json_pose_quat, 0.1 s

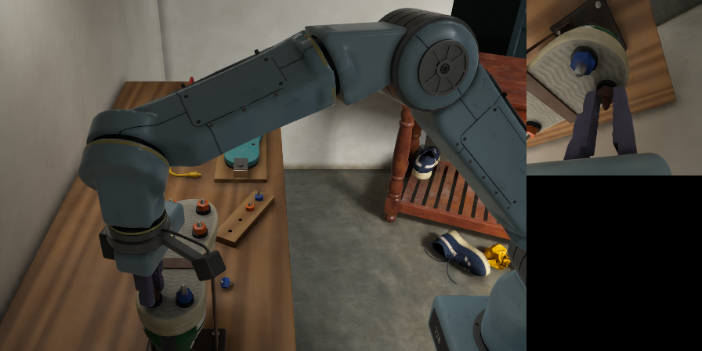R 627 113 207, 0 0 -100, 25 97 0, 15. Camera 491 570 681, 0 -83 -55, -100 0 1
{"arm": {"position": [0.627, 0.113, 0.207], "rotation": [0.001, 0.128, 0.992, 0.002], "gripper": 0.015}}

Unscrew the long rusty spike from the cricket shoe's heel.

{"arm": {"position": [0.623, 0.113, 0.207], "rotation": [0.003, -0.109, 0.994, 0.000], "gripper": 0.000}}
